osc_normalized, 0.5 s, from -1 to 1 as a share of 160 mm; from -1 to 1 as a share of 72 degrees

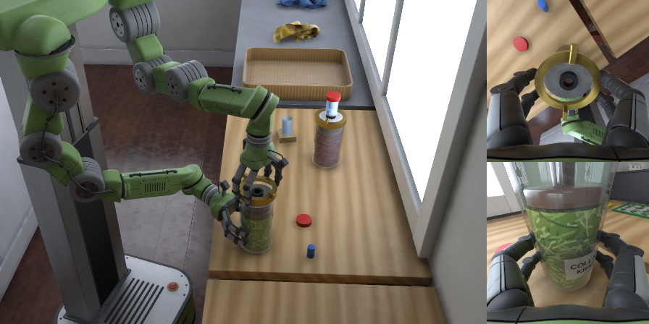R 552 -83 58, 92 -35 -16, -36 -93 -1, 85, tips 18 -53 148, 18 48 147, -18 49 147, -18 -51 147. L 557 -82 201, 0 -1 -100, -43 -90 1, 89, tips 19 53 147, 18 -52 147, -18 -52 147, -18 53 147. Base. Camera 881 -1112 1111, -26 75 -61, 94 33 0

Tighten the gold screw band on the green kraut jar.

[0.000, 0.000, 0.000, 0.000, 0.000, 0.000, -0.11, 0.000, 0.000, 0.000, 0.000, 0.000, 0.000, 0.000, 0.008, 0.003, 0.000, 0.000, 0.000, -0.003, 0.000, -0.119, 0.001, 0.001, -0.066, -0.18, 0.000, 0.000, 0.000, 0.000, 0.000, 0.000, 0.000, 0.000, 0.000, 0.000, 0.000, 0.000, 0.000, 0.000, 0.000]
